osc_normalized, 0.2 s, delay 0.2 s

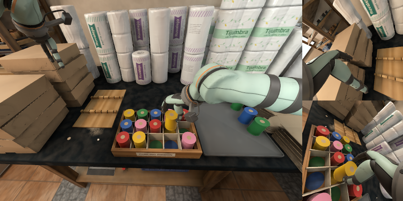R 481 32 127, 0 0 -100, 56 83 0, 41, tips 13 13 104, 18 67 105, 4 67 105. L 503 453 302, 0 0 -100, -50 -86 0, 81, tips 12 10 103, 18 -89 104, 3 -90 105. Base. Head 14 29. Camera 196 24 448, 73 21 -65, 24 -97 -5

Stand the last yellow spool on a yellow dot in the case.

[0.001, 0.003, -0.100, 0.000, 0.000, 0.000, 0.35, 0.000, 0.000, 0.000, 0.000, 0.000, 0.000, 0.000, 0.000, 0.000, 0.000, 0.000, 0.000, 0.000, 0.000, 0.000, -1.00, 0.000, 0.000, 0.000, 0.000, 0.000, 0.000, 0.000, 0.000, 0.000, 0.000, 0.000, 0.000, 0.000, 0.000]
